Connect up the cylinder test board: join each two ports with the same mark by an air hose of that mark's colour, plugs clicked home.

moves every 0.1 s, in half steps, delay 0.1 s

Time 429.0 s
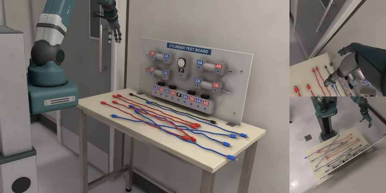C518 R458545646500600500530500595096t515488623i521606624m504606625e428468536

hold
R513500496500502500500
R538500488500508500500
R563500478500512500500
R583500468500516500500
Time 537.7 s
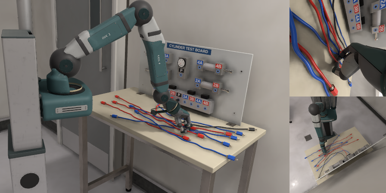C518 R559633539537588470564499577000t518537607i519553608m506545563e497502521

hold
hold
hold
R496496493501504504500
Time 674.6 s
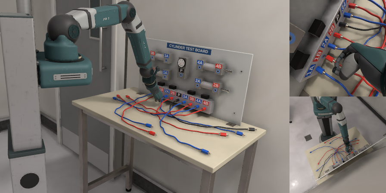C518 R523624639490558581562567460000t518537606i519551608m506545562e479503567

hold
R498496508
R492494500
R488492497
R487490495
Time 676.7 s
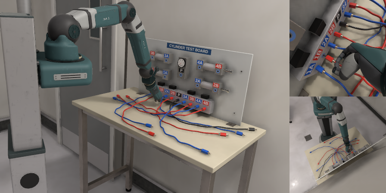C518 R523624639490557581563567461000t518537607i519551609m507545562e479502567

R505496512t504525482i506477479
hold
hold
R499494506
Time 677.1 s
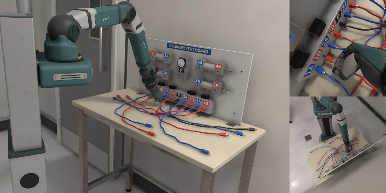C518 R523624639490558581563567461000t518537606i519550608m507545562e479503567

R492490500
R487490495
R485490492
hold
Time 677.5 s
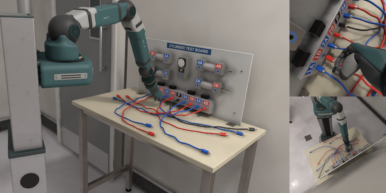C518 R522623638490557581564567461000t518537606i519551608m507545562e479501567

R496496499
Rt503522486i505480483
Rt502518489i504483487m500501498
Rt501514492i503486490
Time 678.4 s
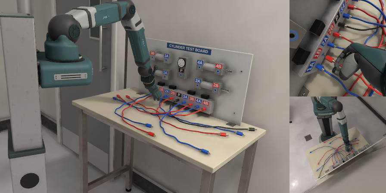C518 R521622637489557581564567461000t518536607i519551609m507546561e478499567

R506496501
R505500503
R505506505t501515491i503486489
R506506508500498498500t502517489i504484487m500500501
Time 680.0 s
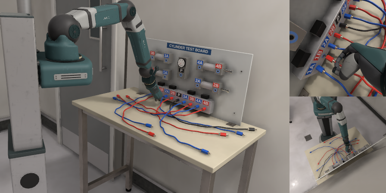C518 R523623638490557581565566462000t518537606i519551608m507545563e479501567

hold
Rt503523484i505478481
Rt503520487i505481484m500500499
Rt502516490i504484488m500500498
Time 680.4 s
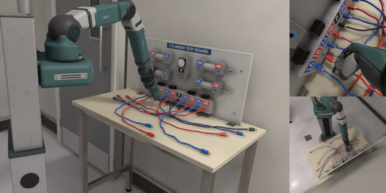C518 R521622637489557581565566462000t518537606i519551608m507545563e479500567

Rt501512493i503487491
Rm500500499
Rt501513493m500500501
R500498500
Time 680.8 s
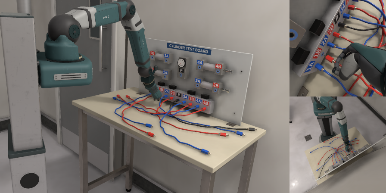C518 R521622637489557581565566462000t518536607i519551609m507545561e479499567

R503498503
R507500506
R508502508i503487490
R506506510t502516490i504485488
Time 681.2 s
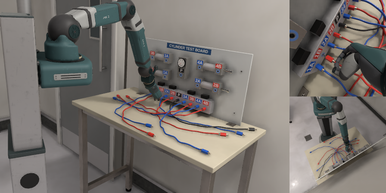C518 R522622638489557581565566462000t518536607i519551609m507545562e479500567

R506508510500500500500t502519489i504483486m500500501
R504508509t503521487i505481484
R506504510t503523485i505479482
R505498512t504525482i506477479
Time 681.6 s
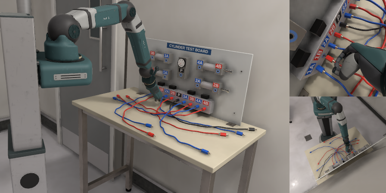C518 R523624639489557581564566461000t518537607i519551609m507545562e479502567

R505494512
hold
hold
R498496508
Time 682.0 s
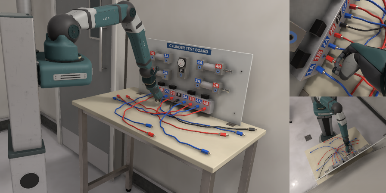C518 R523624639490558581564566461000t518537606i519551608m507545563e479502567

R492496500
R486494497
R487492495
R489494495
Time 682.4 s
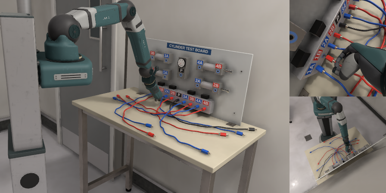C518 R522623638490557581564566462000t518537606i519551608m507545563e479501567

hold
Rt503523484i505478481
Rt503520487i505481484m500500499
Rt502516490i504484488m500500498
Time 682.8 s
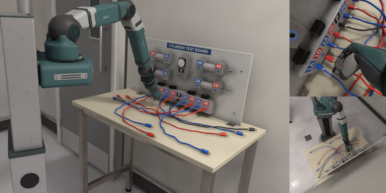C518 R521622638489557581564566462000t518537606i519551608m507545563e479499567

Rt501512493i503487491
Rm500500499
Rt501513493m500500501
hold
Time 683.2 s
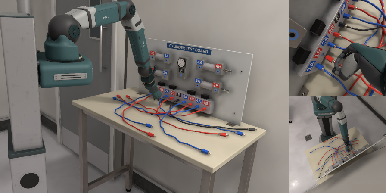C518 R521622638489557581564566462000t518536607i519551609m507545561e478499567

R502502500
R505506503
R509508506
R508508508
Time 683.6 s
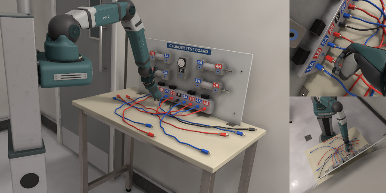C518 R521623638489557581564566462000t518536607i519551609m507545562e479500567

R506510508t502516491i504485489
R504510509t502518489i504483486m500500501
R504506509t503520487i505481484
R505500512t503522485i505480482
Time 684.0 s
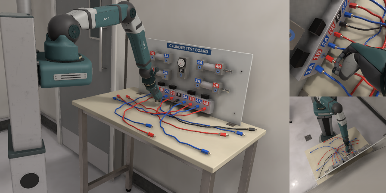C518 R523625639489557581564566461000t518536607i519551609m507545562e479503567

R505496512t503524483i505478480
Rt504525482i506477479
hold
hold
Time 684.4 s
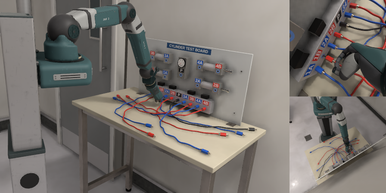C518 R523625639489558581564566461000t518537606i519550608m507545563e479503567

hold
R499494506
R492488500
R487488495
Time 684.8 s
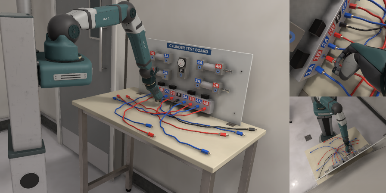C518 R523624638490557581564566461000t518537606i519550608m507545563e479503567

R485488494
R489492495
hold
Rt503522486i505480483m500500499
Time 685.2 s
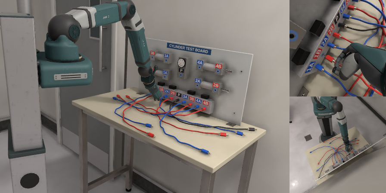C518 R521622637489557581564566462000t518537606i519550608m507545563e479499567

Rt502518489i504483486m500500498
Rt501514492i503486490
Rt501513493i503487491
Rm500500501
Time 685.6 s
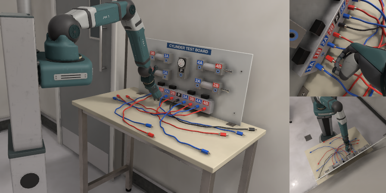C518 R521622637489557581564566462000t518537607i519551609m507545561e479499567

hold
R503502503
R505506505
R507506506i503487490
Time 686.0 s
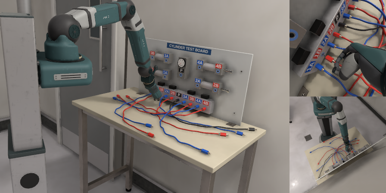C518 R521622637489557581564566462000t518536607i519551609m507545562e479500567

R506504508t502516490i504485488
Rt502518489i504483486
Rt503521487i505481484
Rt503523485i505479482
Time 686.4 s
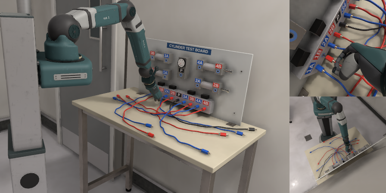C518 R522623638489557581564566462000t518537607i519551609m507545562e479501567

Rt504525482i506478479
Ri506477479
hold
hold
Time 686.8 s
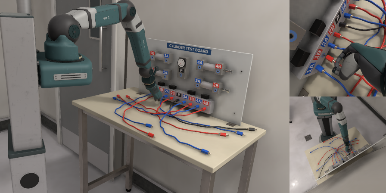C518 R522623638489557581564566461000t518537606i519551608m507545562e479501567

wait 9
R498500508
R498500510
hold
R499498506
hold
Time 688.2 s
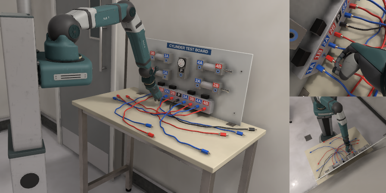C518 R522623639489557581564567462000t518537606i519551608m507545562e479502567

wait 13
R500500508
hold
R500500508
R502500509
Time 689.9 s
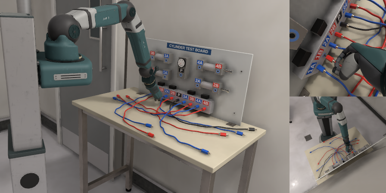C518 R522623639489557581564567462000t518537606i519551608m507545562e479502567

R501500511
R503500511
hold
hold
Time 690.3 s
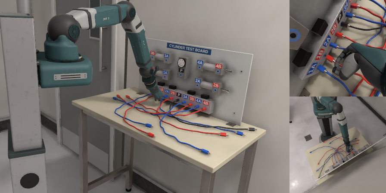C518 R523623640489557581564567461000t518537606i519551608m507545562e479503567

hold
R504500507500506506500
R504500507499516512500
R504500507498520516500
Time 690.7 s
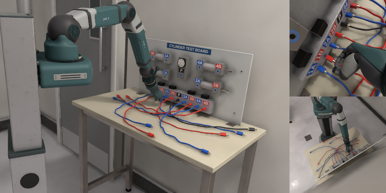C518 R523623640490557581562567460000t518537606i519550608m507545562e479503567

R502502507498524518500
R500502506497524520500
R500500506496524517500
R500500506496524517500
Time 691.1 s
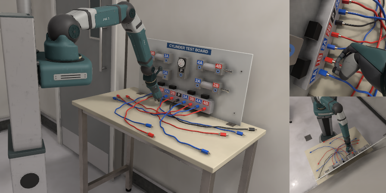C518 R524623640496558581546573450000t518537606i519550608m507545562e479503568

R502500507493524519500
R502500509491524518500
R504498509492522516500
R510498511495514511500
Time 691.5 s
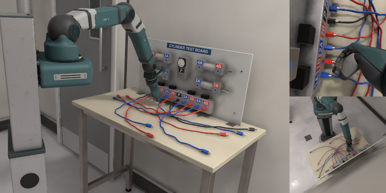C518 R524624640502562579528575440000t518537606i519551608m507545562e478504568

R515498514497506503500
R518498519
R519498521
R523500524
